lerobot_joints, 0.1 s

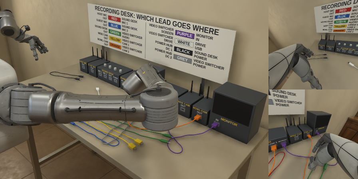R joints 70 77 -70 114 -132 74 -57, 633 -316 969, 34 26 -90, 60 -80 0, 7, tips 17 34 122, 18 67 124, 7 47 80, -11 43 72. L joints 66 117 -65 123 -101 48 -96, 501 437 1094, 27 -32 -91, -77 -64 0, 104, tips 9 10 133, 25 -112 135, 6 -113 135, -11 -113 131. Torso joints 699. Base. Camera -206 -934 1609, 65 61 -45, 68 -73 0
{"right_j1.pos": 69.8, "right_j2.pos": 77.0, "right_j3.pos": -69.9, "right_j4.pos": 114.4, "right_j5.pos": -131.6, "right_j6.pos": 74.5, "right_j7.pos": -56.8, "right_grip.pos": 6, "right_thumb_x.pos": 17.0, "right_thumb_y.pos": 34.3, "right_thumb_z.pos": 122.5, "right_index_x.pos": 18.4, "right_index_y.pos": 66.9, "right_index_z.pos": 124.2, "right_middle_x.pos": 6.9, "right_middle_y.pos": 47.2, "right_middle_z.pos": 79.9, "right_ring_x.pos": -10.7, "right_ring_y.pos": 43.4, "right_ring_z.pos": 71.8, "left_j1.pos": 66.4, "left_j2.pos": 117.3, "left_j3.pos": -65.3, "left_j4.pos": 122.7, "left_j5.pos": -100.5, "left_j6.pos": 47.5, "left_j7.pos": -95.8, "left_grip.pos": 100, "left_thumb_x.pos": 8.8, "left_thumb_y.pos": 9.9, "left_thumb_z.pos": 133.1, "left_index_x.pos": 24.9, "left_index_y.pos": -112.5, "left_index_z.pos": 134.8, "left_middle_x.pos": 6.5, "left_middle_y.pos": -112.6, "left_middle_z.pos": 135.3, "left_ring_x.pos": -11.4, "left_ring_y.pos": -113.2, "left_ring_z.pos": 131.3, "t1.pos": 699.3, "forward.pos": 0.0, "left.pos": 0.0, "turn_left.pos": 0.0}

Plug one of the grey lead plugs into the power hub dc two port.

{"right_j1.pos": 75.4, "right_j2.pos": 64.7, "right_j3.pos": -73.2, "right_j4.pos": 115.0, "right_j5.pos": -131.9, "right_j6.pos": 94.1, "right_j7.pos": -38.4, "right_grip.pos": 6, "right_thumb_x.pos": 17.1, "right_thumb_y.pos": 34.9, "right_thumb_z.pos": 122.8, "right_index_x.pos": 18.3, "right_index_y.pos": 66.7, "right_index_z.pos": 124.2, "right_middle_x.pos": 6.9, "right_middle_y.pos": 47.4, "right_middle_z.pos": 79.9, "right_ring_x.pos": -10.7, "right_ring_y.pos": 42.6, "right_ring_z.pos": 71.3, "left_j1.pos": 64.3, "left_j2.pos": 117.5, "left_j3.pos": -63.7, "left_j4.pos": 122.7, "left_j5.pos": -100.5, "left_j6.pos": 47.0, "left_j7.pos": -95.6, "left_grip.pos": 100, "left_thumb_x.pos": 8.8, "left_thumb_y.pos": 9.9, "left_thumb_z.pos": 133.1, "left_index_x.pos": 24.9, "left_index_y.pos": -112.5, "left_index_z.pos": 134.8, "left_middle_x.pos": 6.5, "left_middle_y.pos": -112.6, "left_middle_z.pos": 135.3, "left_ring_x.pos": -11.4, "left_ring_y.pos": -113.2, "left_ring_z.pos": 131.3, "t1.pos": 700.4, "forward.pos": 0.0, "left.pos": -0.1, "turn_left.pos": 0.0}
